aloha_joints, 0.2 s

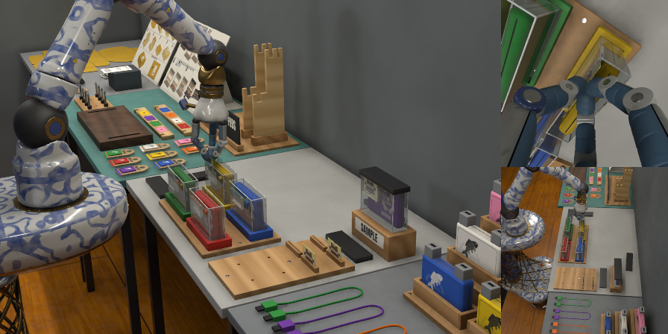R joints -25 31 -10 104 6 52 11, 471 124 129, -11 -3 -99, 99 1 -11, 0, tips 0 -7 147, 6 5 147, -6 5 146. Torso joints 549. Base. Camera -115 -1612 780, 35 87 -35, 92 -39 -4
[-0.429, 0.539, -0.172, 1.818, 0.110, 0.908, 0.189, 0.00, 0.000, -0.007, 0.147, 0.006, 0.005, 0.147, -0.006, 0.005, 0.146, 0.549, 0.000, 0.000, 0.000]

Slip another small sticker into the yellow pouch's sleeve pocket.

[-0.411, 0.505, -0.163, 1.886, 0.130, 0.816, 0.159, 0.00, 0.000, 0.004, 0.140, -0.005, -0.004, 0.140, 0.005, -0.003, 0.138, 0.549, 0.000, 0.000, 0.000]
